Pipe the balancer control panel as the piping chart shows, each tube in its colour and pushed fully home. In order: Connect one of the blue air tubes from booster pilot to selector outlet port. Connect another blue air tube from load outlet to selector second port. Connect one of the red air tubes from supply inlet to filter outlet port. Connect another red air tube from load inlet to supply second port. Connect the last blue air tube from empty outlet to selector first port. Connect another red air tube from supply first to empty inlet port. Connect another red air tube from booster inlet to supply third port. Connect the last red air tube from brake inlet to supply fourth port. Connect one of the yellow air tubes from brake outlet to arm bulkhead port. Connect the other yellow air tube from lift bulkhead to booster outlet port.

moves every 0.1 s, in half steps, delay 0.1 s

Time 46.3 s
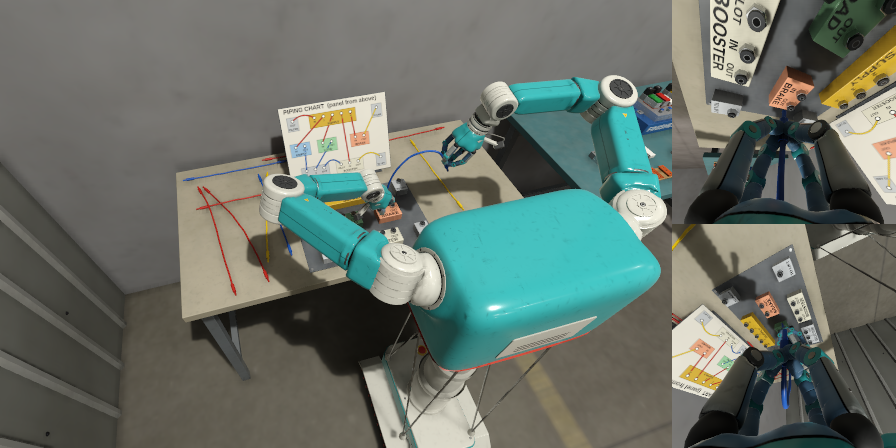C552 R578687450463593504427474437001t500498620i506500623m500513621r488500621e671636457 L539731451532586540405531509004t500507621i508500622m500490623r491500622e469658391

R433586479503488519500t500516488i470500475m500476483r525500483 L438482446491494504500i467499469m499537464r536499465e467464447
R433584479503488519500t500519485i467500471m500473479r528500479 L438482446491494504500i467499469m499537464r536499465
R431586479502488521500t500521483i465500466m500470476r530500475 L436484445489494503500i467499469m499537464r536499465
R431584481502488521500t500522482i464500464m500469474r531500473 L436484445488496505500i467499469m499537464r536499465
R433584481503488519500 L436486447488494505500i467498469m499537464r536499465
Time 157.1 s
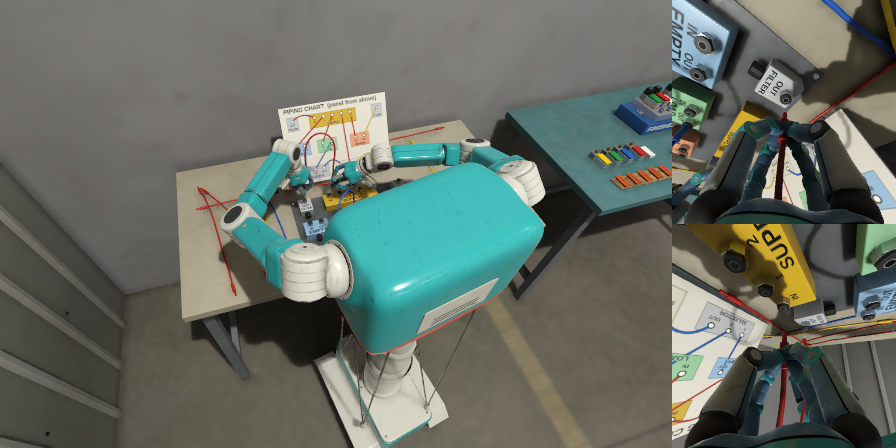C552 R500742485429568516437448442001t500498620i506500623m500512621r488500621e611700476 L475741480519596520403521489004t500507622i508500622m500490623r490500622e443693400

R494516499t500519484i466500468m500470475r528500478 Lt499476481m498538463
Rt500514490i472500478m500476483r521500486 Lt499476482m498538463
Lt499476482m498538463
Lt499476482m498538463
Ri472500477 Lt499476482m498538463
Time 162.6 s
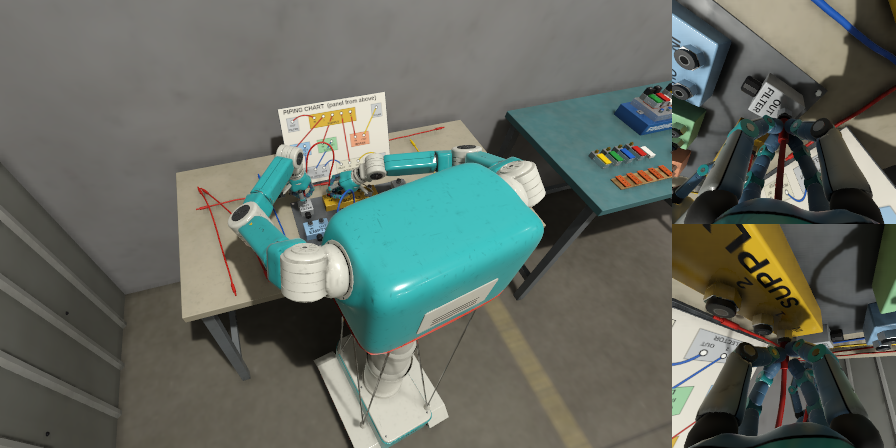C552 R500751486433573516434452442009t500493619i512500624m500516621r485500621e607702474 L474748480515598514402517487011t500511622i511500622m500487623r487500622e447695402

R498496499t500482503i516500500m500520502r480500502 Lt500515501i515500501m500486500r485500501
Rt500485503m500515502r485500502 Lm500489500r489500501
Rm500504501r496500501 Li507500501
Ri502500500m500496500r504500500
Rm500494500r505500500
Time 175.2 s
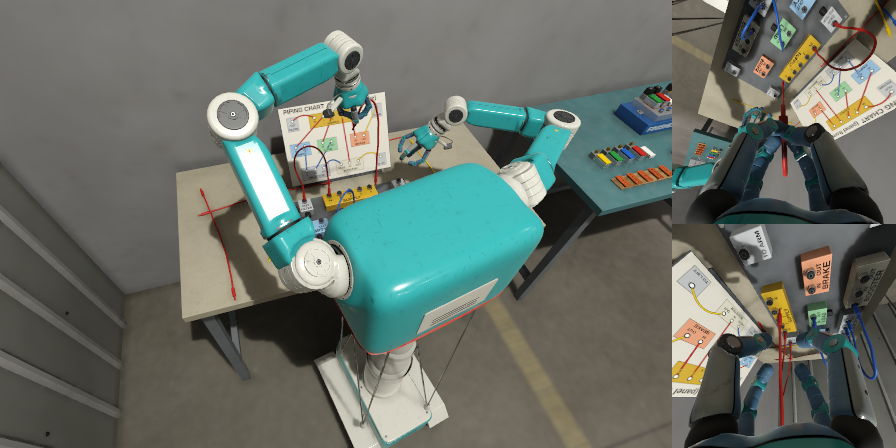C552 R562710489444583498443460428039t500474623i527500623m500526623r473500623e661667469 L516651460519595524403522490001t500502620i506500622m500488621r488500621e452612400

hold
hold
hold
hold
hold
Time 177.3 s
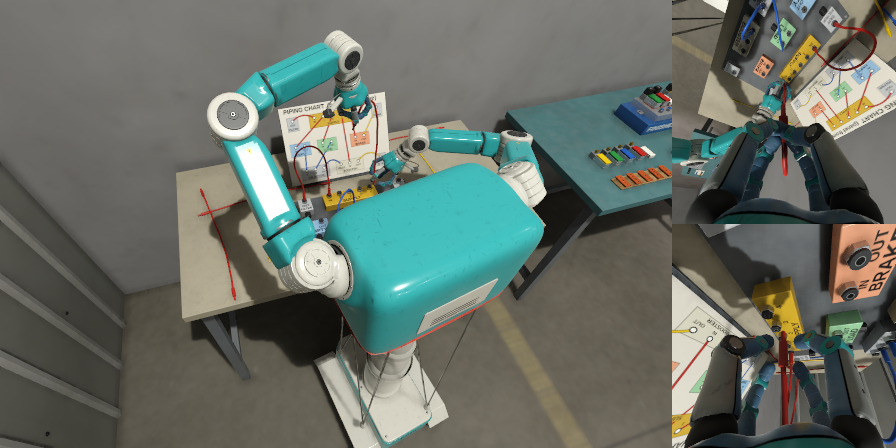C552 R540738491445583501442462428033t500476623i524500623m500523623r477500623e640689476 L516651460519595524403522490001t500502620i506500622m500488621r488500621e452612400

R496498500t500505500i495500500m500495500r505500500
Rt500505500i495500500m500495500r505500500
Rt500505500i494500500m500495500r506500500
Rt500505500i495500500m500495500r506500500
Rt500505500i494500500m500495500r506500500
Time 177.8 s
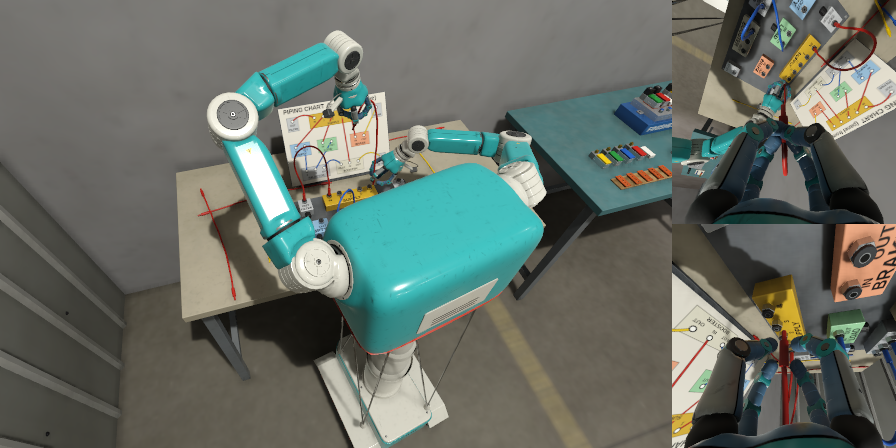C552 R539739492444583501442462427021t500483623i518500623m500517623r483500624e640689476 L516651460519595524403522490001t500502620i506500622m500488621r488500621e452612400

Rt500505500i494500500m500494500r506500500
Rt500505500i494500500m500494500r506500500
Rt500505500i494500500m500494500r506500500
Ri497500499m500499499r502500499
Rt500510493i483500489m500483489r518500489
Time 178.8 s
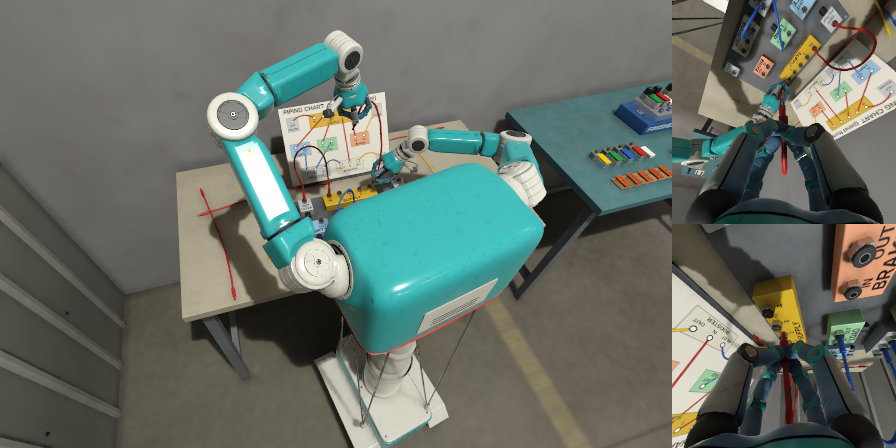C552 R539738492444583501442463427004t500493621i509500622m500511623r491500622e640689476 L516651460519595524403522490001t500502620i506500622m500488621r488500621e452612400

hold
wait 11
Ri465501467m500463465r536501466
Ri465501467r536501466
Ri465501467r536501466
Ri465501467r536501466
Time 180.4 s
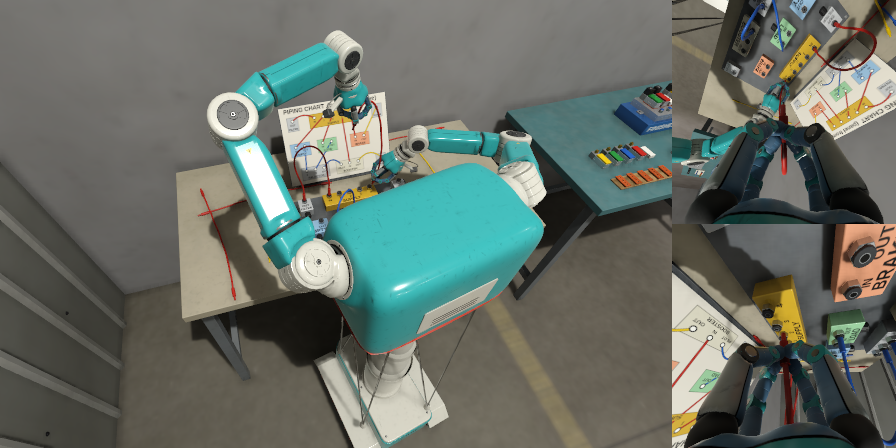C552 R539738492444583501442463427004t500493621i509500622m500510623r491500622e640689476 L516651460519595524403522490001t500502620i506500622m500487621r488500621e452612400

Ri465502468r536501466
Ri465502468r536502466
Ri465502468r536502466
Rt500522484i465502468r536502466
Ri465502468r536502466
R496494498501502498500i465502468m499463465r536502466 L497508496501502498500
R489488495500508496500i465502468m499463465r536502466 L485536495504504496500
R481480493498512495500i465502468m499463465r536502466 L470568492507506495500
R471472490496516494500i465502468m499463465r536502466 L459598488511508492500e433550482
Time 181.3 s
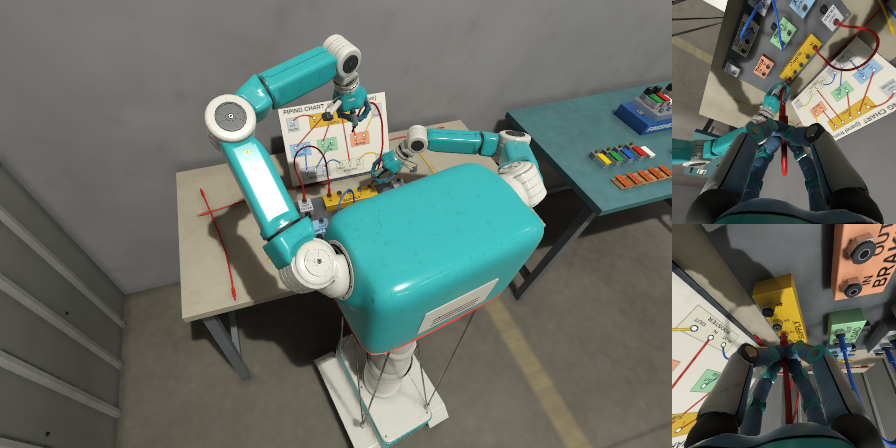C552 R538737491446584503439464430004t500492621i509500622m500510622r491500622e637689477 L515656460521594526403524492001t500502620i506500622m500487621r488500621e446617399

R468468488497520492500i465502468m499463465r536502466 L455614487513510491500e428560475
R469468487498522490500i465502467r536502466 L454618481514510489500e428568470
R470472489496520491500i465502467m499463464r536502466 L452620476513510488500e430574465
R469478491496520491500i465502467m499463464r536502466 L451618473512510490500r522500485
R470488494496520491500i465502468m499463465r536502466 L453616470512510490500
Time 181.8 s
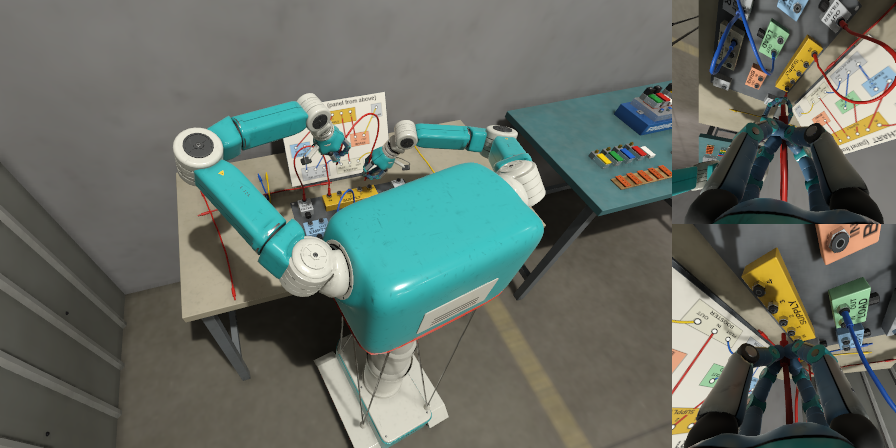C552 R530730489454588509425467443004t500492621i509500622m500510622r491500622e625687481 L502687456532588534406533504001t500502620i506500622m500488621r488500621e428635391

R470496498496522491500i465502468m499463465r536502466 L454616466512510490500
R472506502495522493500i465502468r536502466 L456616462512510490500
R473516504495520493500i465502468r536502466 L462618463513510488500e462576450
R474524507495520493500i465503468m499462464r536502466 L483614476513512487500
R473530509495520493500i465503468m499462464r536502466 L521602506513512487500
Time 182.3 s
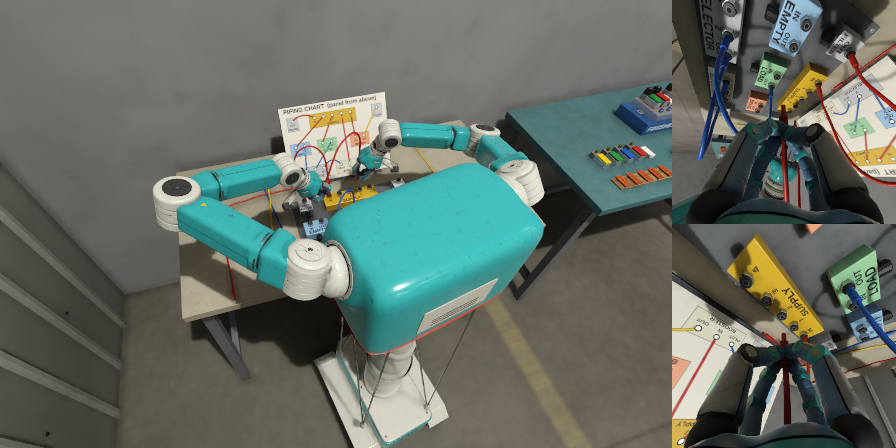C552 R522732490463592513413470461004t500492621i509500622m500510622r491500622e613689481 L491719448545580540411541517001t500502620i506500622m500488621r488500621e417656379

R476536508494518495500t500522484i465503468m499462464r536503466 L557586538513512487500
R480538508496514496500i465503468m499462464r536503466 L582568559512512486500t500484488i471500476m500524483r524500483
R486536506497510496500i465503468m499462464r536503466 L580552558508508488500t500482485i468500471m500527479r527500479
R490524502i466503468m499462464r536503466 L550540534504504496500t500479483i466500468m500530476r530500476
R496512498500502500500i466503468m499462464r536503466 L521526513t500479482i465500466m500531474r531500474
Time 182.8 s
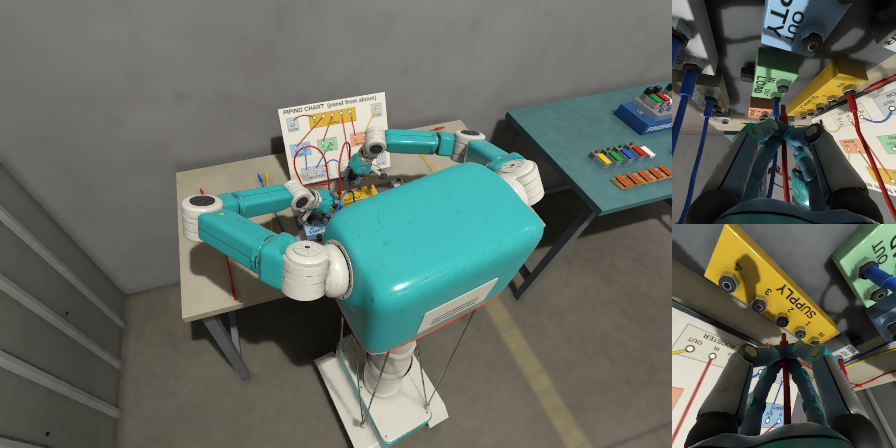C552 R517743492469594514407473474004t500492621i509500622m500510622r491500622e605693479 L508739459558570543418550530001t500502620i506500622m500488621r488500621e427675392

R499504497i466503468m499462464r536503466 L506512501t500480483i466500467m500530475r530500475
Ri466503468m499462464r536503466 Lt500485489i472500477m500524484r523500484
Ri466503468m499462464r536503466 Li473500478m500523484r522500484
Ri466503468m499462464r536503466
Ri466503468m499462463r536503465
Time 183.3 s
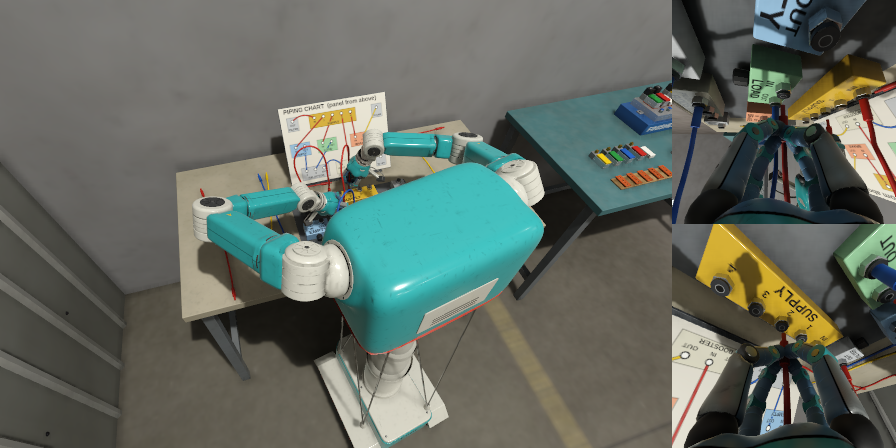C552 R516744492469594514407473475004t500492621i509500622m500510622r491500622e605693479 L509742460558570543418549530000t500501620i506500622m500487621r488500621e428677393

Rt500521484i466503468m499462463r536503465
Ri466503468m499462463r536503465 Li472500478
Ri466503468m499462463r536503465
Ri466503468m499462463r536503465
Ri466503468m499462463r536503465
Ri466503468m499462463r536503465
R503500499499500497500i466503468m499462463r536503465 L500500500498500504500
R503504499499500493500i466503468m499462463r536503465 L497504501496500507500
R503506499i466503468m499462463r536503465 L500506500496500507500
R501506498i466503468m499462463r536503465 L501506498
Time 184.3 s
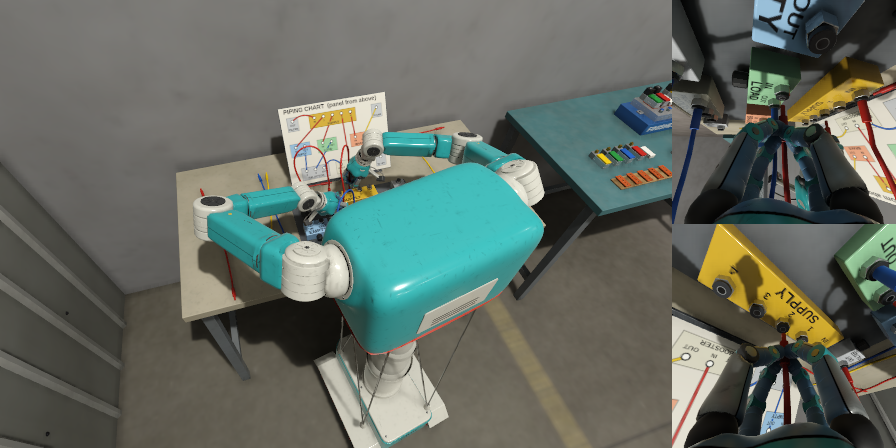C552 R517745492472595513406476475004t500492621i509500622m500510622r491500622e604693479 L508743460555572542417547529000t500501620i506500623m500487621r488500621e428677394

R501508498i466503468m499462463r536503465 L502508496
R501508498i466503468m499462463r536503465 L501508498
R501508498i466503468m499462463r536503465 L501508498
R501508498i466503468m499462463r536503465 L501510498
R501510498i466503468m499462463r536503465 L501510498
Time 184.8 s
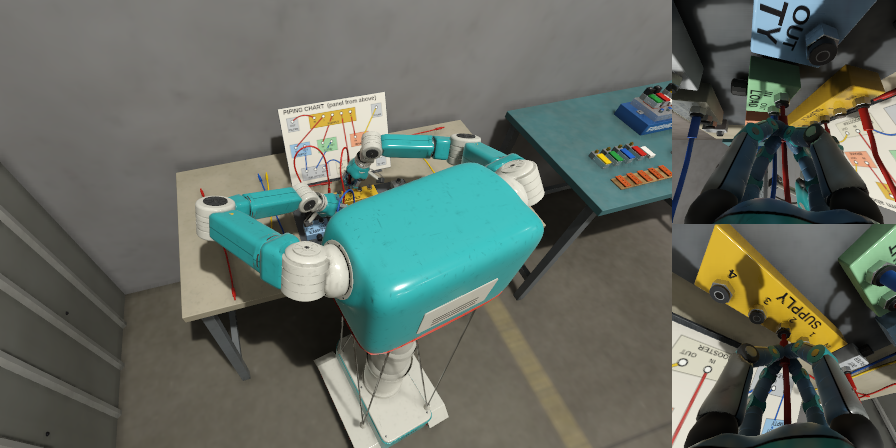C552 R517747492472595513406476475004t500492621i509500622m500510622r491500622e603694478 L509745460555572542416547529000t500501620i506500623m500487621r488500621e429678394

R501514498i466503468m499462463r536503465 L499512497t500483487i469500474m500526481r525500481
R500516500i466503469m499462464r536503466 L499516497t500481484i466500469m500529477r528500477
R500516500t499521485i466503469m499462464r536503466 L501516498t500479482i464500465m500532474r531500474
R501520498i466503468m499462463r536503466 L501518498
R502524501499500497500i466503469m499462463r536503466 L501520498
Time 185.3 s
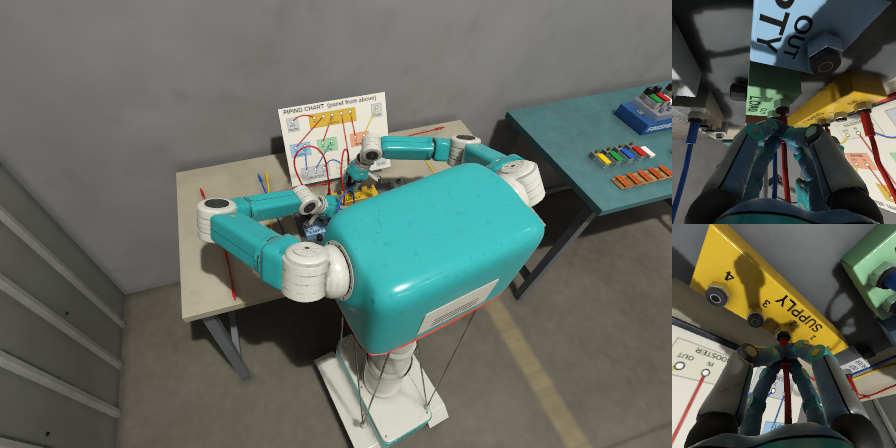C552 R516749492471595514407475474004t500492621i509500622m500510622r491500622e603695478 L509747460555572542417547529000t500501620i506500622m500487621r488500621e429680394

R502526501t499520485i466504469m499462463r536503466 L501524498
R500528500t500523481i465500468m500464467r536500467 L499528497
R499500502500500500500 L499498502500500500500m500532473
L500494500497500501500
R499500502
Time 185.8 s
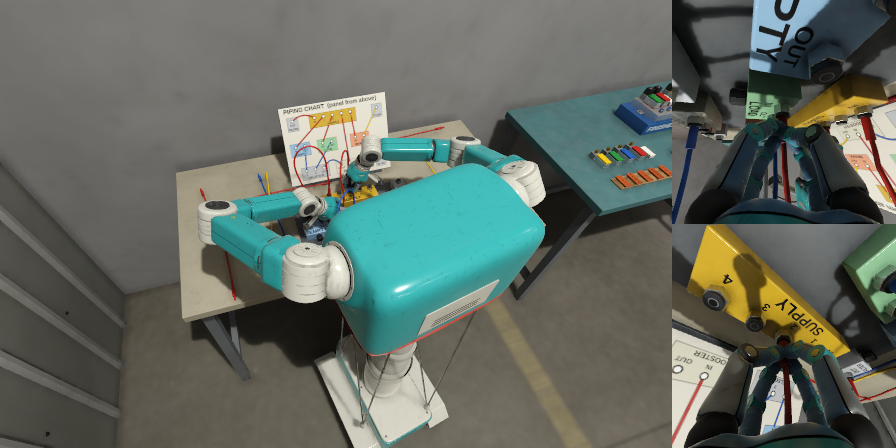C552 R517750492472595514406476474004t500493621i509500622m500510622r491500622e603695477 L508748460555572542417547529000t500501619i506500622m500487621r488500621e429680393

hold
hold
hold
R500498500
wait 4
R501498498
hold
hold
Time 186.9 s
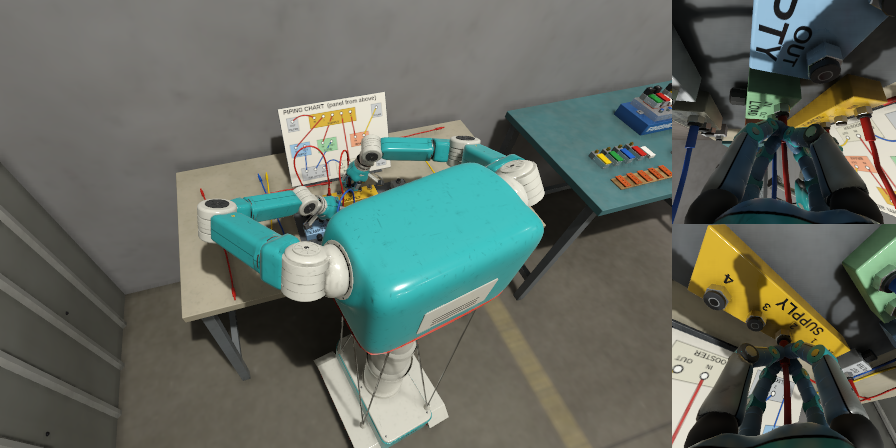C552 R517750492472595514406476474004t500493621i508500622m500510622r491500622e603695477 L508748460555572542416547529000t500501619i506500622m500487621r488500621e429680394

hold
Rt500515490i476500483m500475483r525500483 Lt500482484i466500468m500530475r529500475
Rt500503499i495500498m500495498r505500498 Lt500495494i481500484m500518488r517500488
Rt500499500i501500500m500501500r499500500 Lt500515502i506500497m500498499r497500499
Rt500498500i502500500m500502500r498500500 Lt500522504i520500501m500486503r486500503
Rt500497499i503500499m500503499r497500499 Lt500521504i519500502m500485503r484500503
Rt500494499i507500499m500505499r493500499 Lt500514502m500485502r483500503
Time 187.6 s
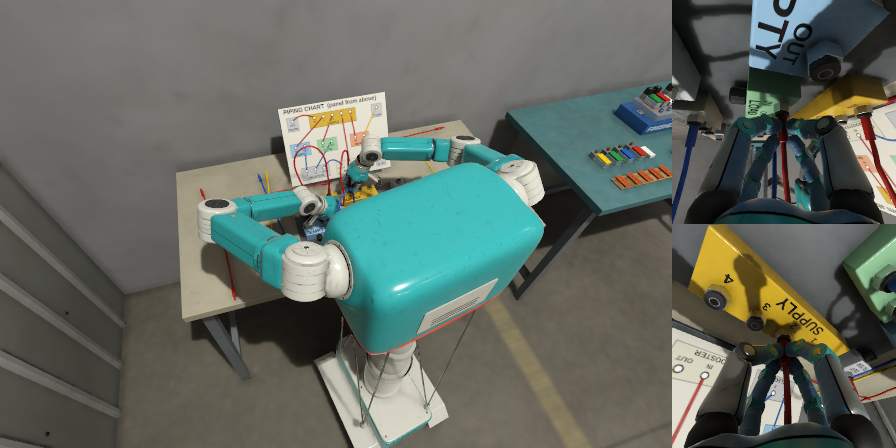C552 R517750492472595514406476474010t500489622i512500623m500513623r488500623e603695477 L508748461555572542417547529028t500520622i520500622m500478623r479500622e429680394

Rt500484501i517500500m500514500r485500500 Lm500494501r493500501
Rt500486502i514500501m500512501 Lm500499500r499500500
Rr491500501 Lm500502500
L501498498
hold
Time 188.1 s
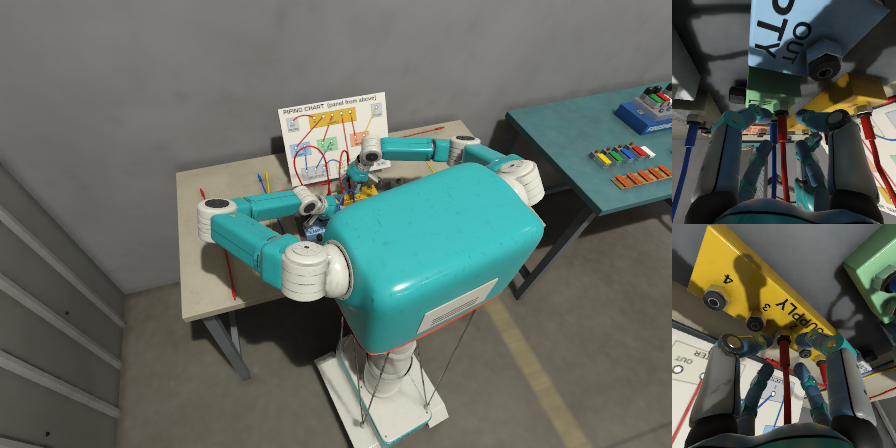C552 R517750492472595514406476474039t500474623i527500623m500526623r474500623e603695477 L508748461555572542417547529039t500526623i526500623m500473623r473500623e429680394

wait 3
R506492496 L493492492499500502500
R520482487 L473480478498498504500
R532464480500498500500 L450468462494492508500
R536440478501492503500 L428464446485480517500
R533422479503488504500 L419458439479470525500
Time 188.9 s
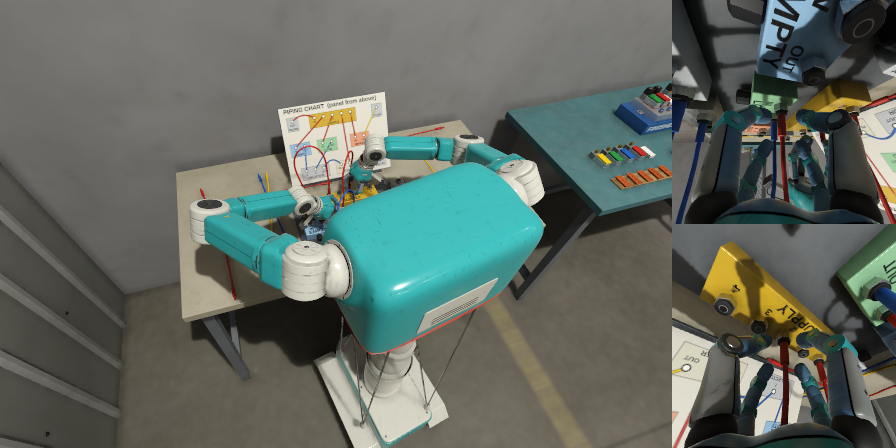C552 R521745490471595513407476473039t500474623i527500623m500526623r474500623e610693479 L500744455550576541413544523039t500526623i526500623m500473623r473500623e423674387

R527414482504486504500 L422450445472464529500
R523412485504484506500 L434436453468460529500
R524410487502484505500 L450416466464460527500
R525412486502484505500 L466400479463460524500
R526412484504484506500 L483388489462460521500
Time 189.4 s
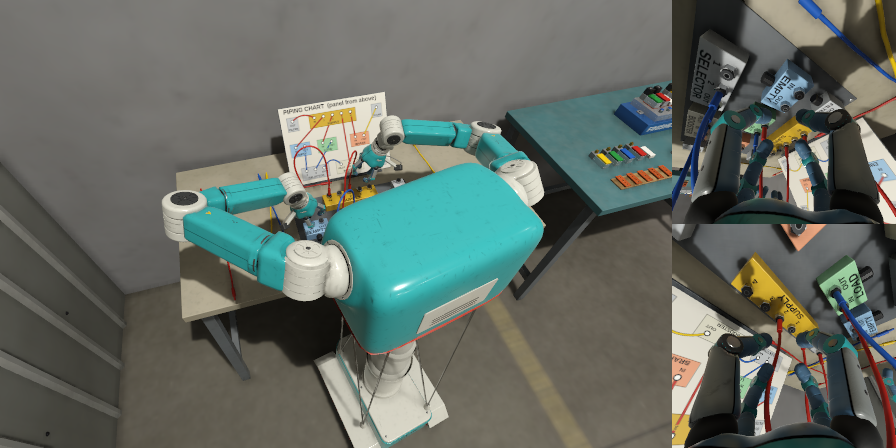C552 R528722485465593512413472460039t500474623i527500623m500526623r474500623e619683483 L482728442516595528404521482039t500526623i526500623m500473623r473500623e420655384

R526412484504482506500 L492380494460460518500
R529412483502482505500 L496376496459462515500e543416539
R530416481502484505500 L495386497458462512500e545426536
R530416481504484506500 L489404499457460510500
R532416480501484507500 L482434500456460507500
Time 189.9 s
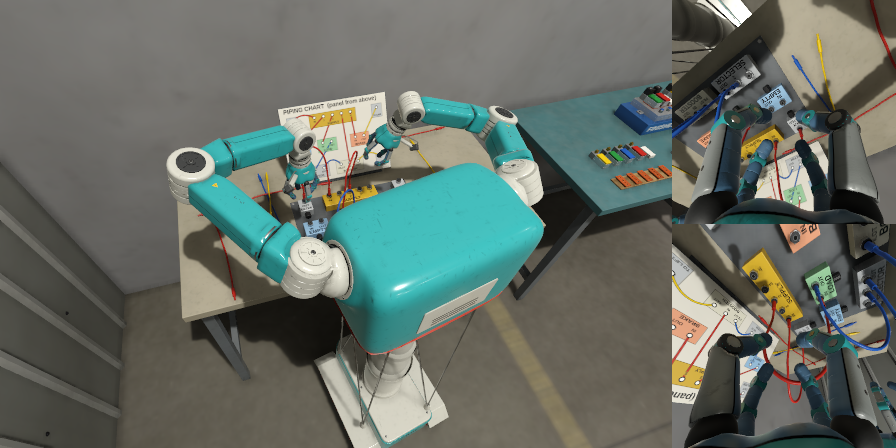C552 R535699481458590509422469446039t500474623i527500623m500526623r474500623e627672484 L478698440497600493416494446039t500526623i526500623m500473623r473500623e430635393

R532416480501484507500 L472474502456460503500
R533416479501484507500 L462514504455460500500
R533418479502484505500 L454556506457460496500
R535418479502484505500 L449584508458462495500
R535418479501484507500 L445598508460462491500
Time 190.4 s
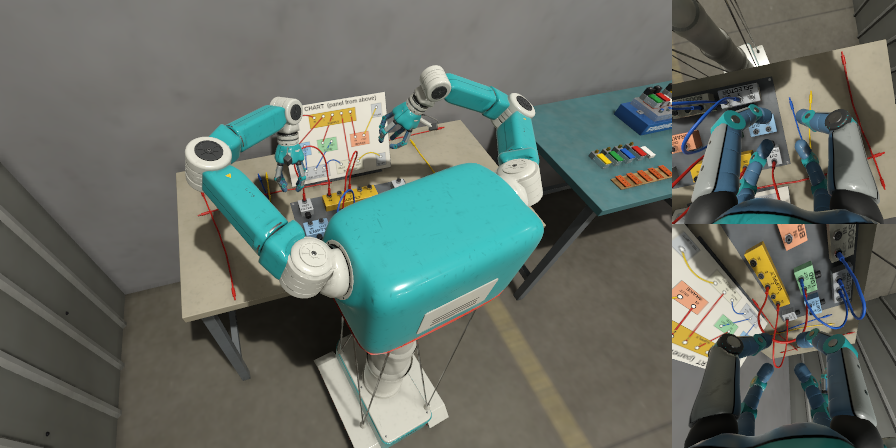C552 R544677476452587503433465435039t500474623i527500623m500526623r474500623e634661483 L469700441507588454440467427039t500526623i526500623m500473623r473500623e434645401

R532424480501486507500 L450594506464464491500e518582527
R524440483500488504500 L461574503475474492500
R517462488499492502500 L475546501485484495500
R507482495499496502500 L489520499492492498500
hold
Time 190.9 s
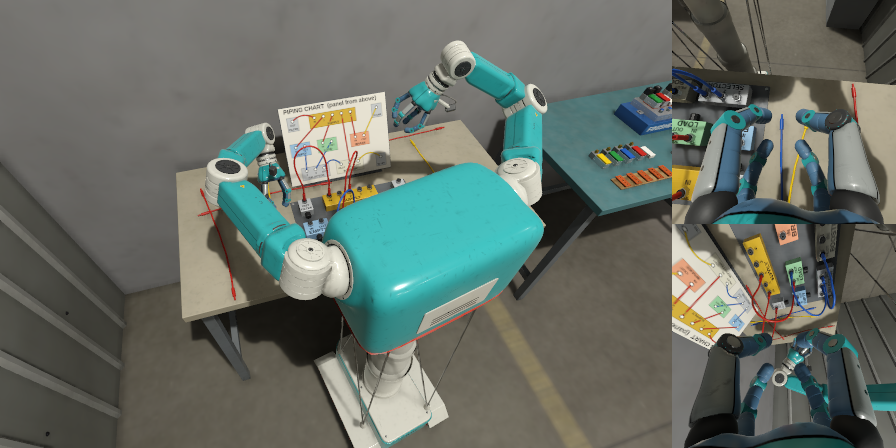C552 R550662472448585498441463428039t500474623i527500623m500526623r474500623e638656482 L459720442527572436455451425039t500526623i526500623m500473623r473500623e438661406

L500496500502500501500
hold
R501500498 L501500498
R501510498e500512500 L503510499e496534496
R501524498e497530501 L503524499e493566492
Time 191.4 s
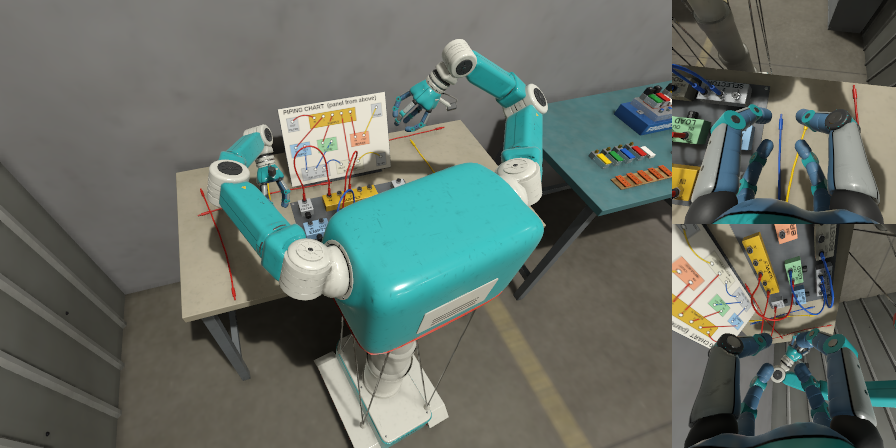C552 R550663472447585498442462428039t500474623i527500623m500526623r474500623e638657482 L459720442527573437455451425039t500526623i526500623m500473623r473500623e438663406

R501538498e496544503 L501538498e493580492
R501548498e497552501 L501548498e498574495
R501544498e499548502 L502546496e500556500
R501534498e497538501 L501534498e500538500
R502530496e497536501 L501530498500500500500e499532502
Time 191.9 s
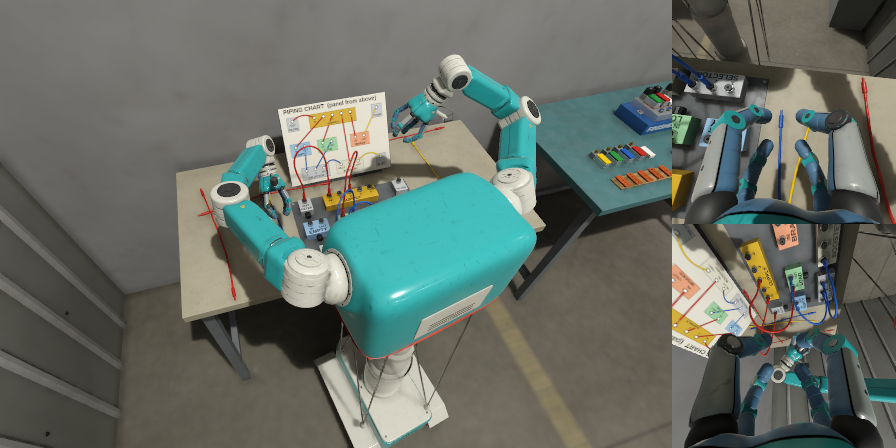C552 R550674472447585498442462428039t500474623i527500623m500526623r474500623e637669483 L459732442527573437455451425039t500526623i526500623m500473623r473500623e437680405

R502536496e499540502 L501534498e499538502
R501536498e499540502 L501536498e497540501
R500536500e496542503 L501538498e497542501
R501536498e496542503 L501536498e497542501
R501536498e496542503 L501536498e497542501
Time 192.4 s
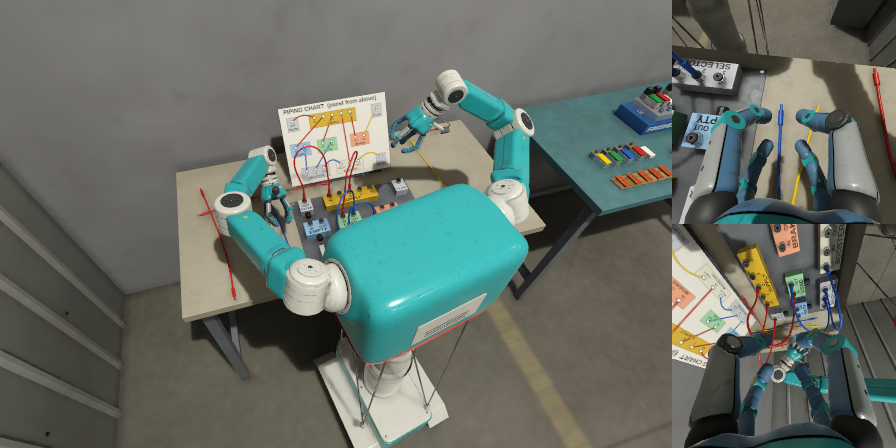C552 R550684472447585498442462428039t500474623i527500623m500526623r474500623e637680483 L459742442527573437455451425039t500526623i526500623m500473623r473500623e436691405

R502530496e496538503 L501528498e496538500
R502516496e494526504 L501514498e496526500
Le497510501
hold
hold
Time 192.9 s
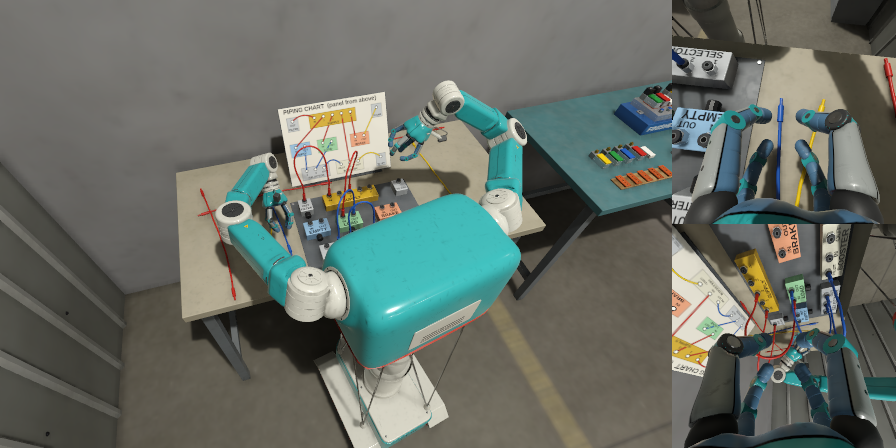C552 R550690472447585498442462428039t500474623i527500623m500526623r474500623e636686484 L459747442527573437455451425039t500526623i526500623m500473623r473500623e435696405

hold
hold
L508512488500502500500t500498500i495500499m500505499r505500499e496498496
L513524478500504500500t500489496i482500493m500518493r518500493e490496493
L518534469500504500500t500496499i493500498m500506498r506500498e487492489
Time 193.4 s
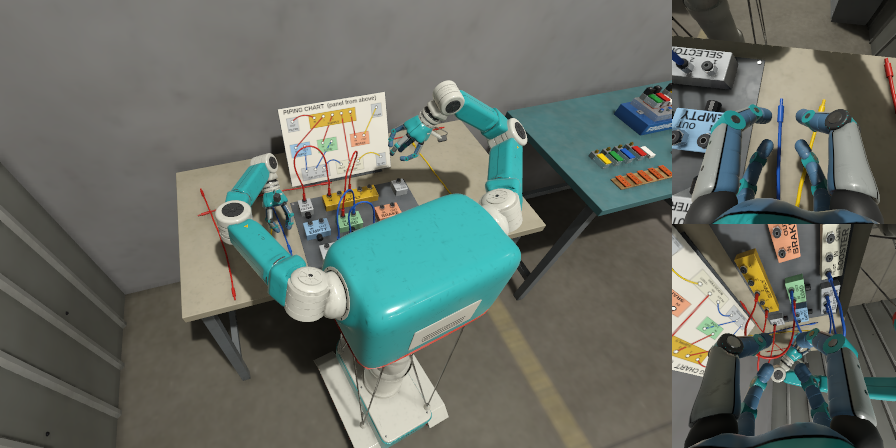C552 R550690472447585498442462428039t500474623i527500623m500526623r474500623e636686484 L460749441526572436454451426036t500525623i524500623m500476623r475500623e434695404

L520544465500506500500t500488495i483500492m500517492r517500492e489502490
L517552470t500504502i508500503m500492503r493500503e494518490
L513556478501504498500m500491504r492500504e500530496
L507540490
L503522495500500500500
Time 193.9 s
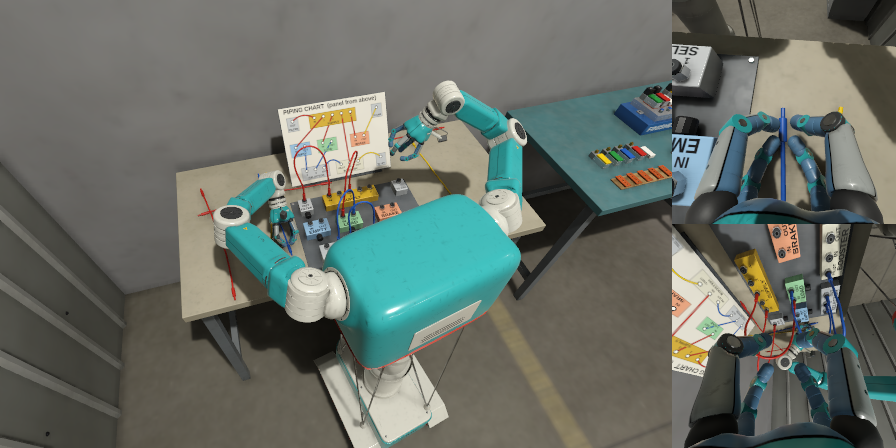C552 R550690472447585498442462428039t500474623i527500623m500526623r474500623e636686484 L464762434524572435451451428028t500522622i520500622m500480622r480500622e433699402

Lt500501501i502500501r495500502
L499510497m500493503r493500503
Lm500491503r492500503
Lm500490504r491500504
Lt500495500i496500500m500497503r497500503
Lt500494500i495500500m500499503r500500503
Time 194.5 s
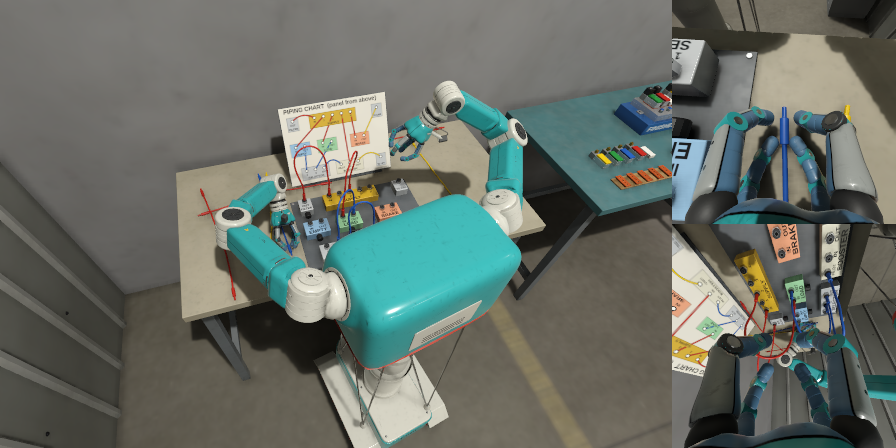C552 R550690472447585498442462428039t500474623i527500623m500526623r474500623e636686484 L464763434524573436451452427026t500522623i523500623m500483621r482500621e434699402

Lt500494500i495500500m500500502r501500502
Lt500494500i495500500m500498502r499500502
Lt500494500i495500500m500495502r495500502
Lt500494500i495500500
Lt500494500i495500500
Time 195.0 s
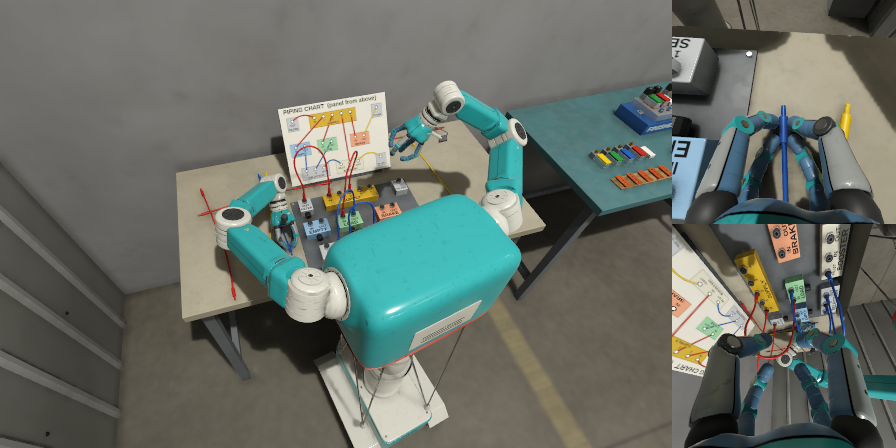C552 R550690472447585498442462428039t500474623i527500623m500526623r474500623e636686484 L464763434524573436451452427014t500512624i516500623m500485621r485500622e434699402

Lt500494500i495500500
Lt500494500i494500500r495500502
Lt500494500i494500500
Li494500499
Lt500499499i493500499
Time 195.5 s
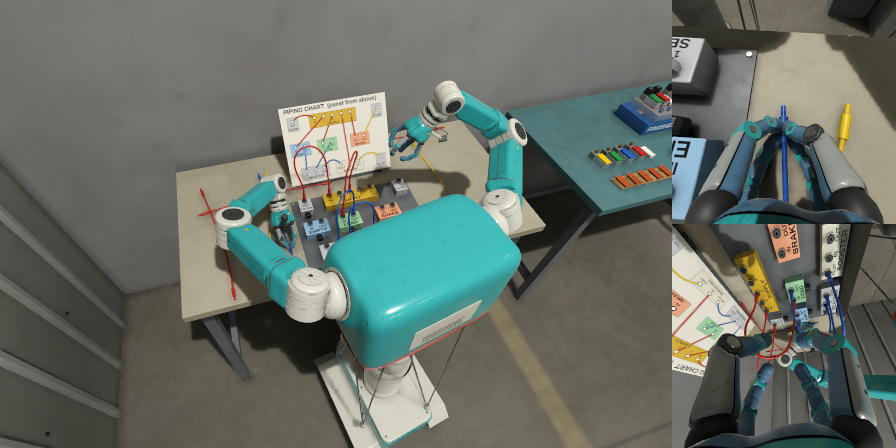C552 R550690472447585498442462428039t500474623i527500623m500526623r474500623e636686484 L464763434524573436451452427007t500505625i509500624m500485621r485500621e434699402

Lt500493496i490500495m500503499r504500499
Lt500482487i476500482m500518490r519500489
Lt500473478i465500467m500530478r531500477
Lt500471476i464500464m500532475r532500474
Lt500473477
hold
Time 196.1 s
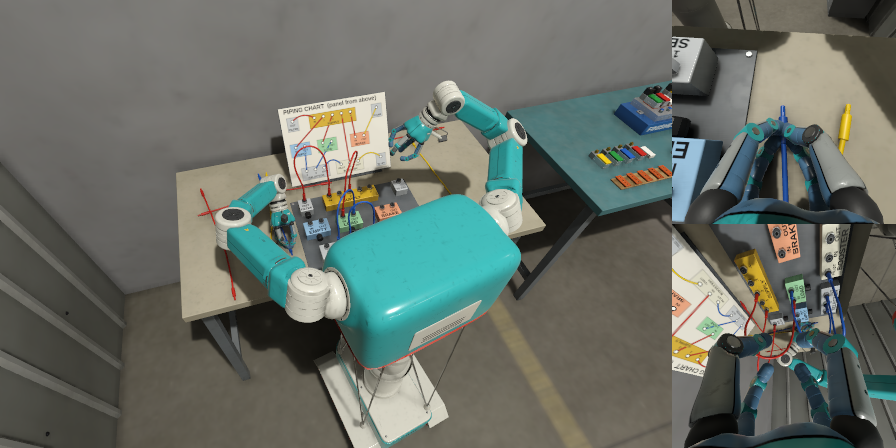C552 R550690472447585498442462428039t500474623i527500623m500526623r474500623e636686484 L464763434524573435451451427002t500503622i506500623m500487620r488500620e434700403

hold
R500494500 L500502496
R500482500e500484500 L500490496e500514491
R499466497e501468498 L502474496e501512485
R500454496e499458497 L502456496t500477481i467500468m500529477r528500477e503496486
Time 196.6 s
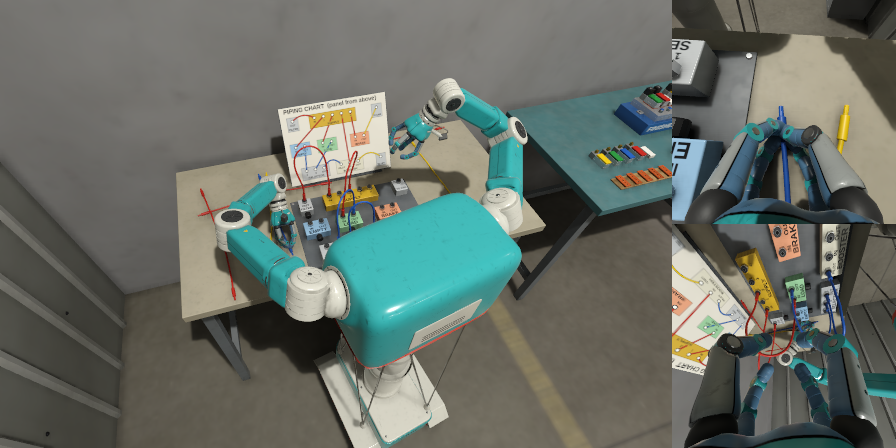C552 R550686472447585498442462428039t500474623i527500623m500526623r474500623e636682484 L464761434524572435451451427001t500501621i506500623m500487621r489500620e434701401

R502446496e498452499 L502444496t500483487i472500478m500523485r521500485e503484490
R503444499e498452499 L501442498e504480491
R501448498e498454499 L501448498e505478494
R501454498e498456499 L501452498i472500477e506476496
R501456498e501458498 L503454499e506472496
